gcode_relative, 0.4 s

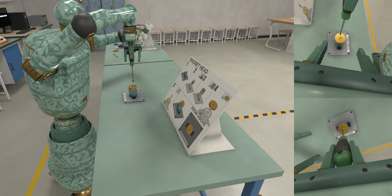R 478 26 257, 1 0 -100, 21 -98 0, 32. L 455 121 208, 10 -73 -68, -99 -14 1, 72. Base. Camera 738 -954 540, -16 86 -48, 99 17 -2

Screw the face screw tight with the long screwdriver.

T1 G91 G1 X-3.3 Y-1.7 Z-7.8 A0.0 B0.0 C0.0 S0.0
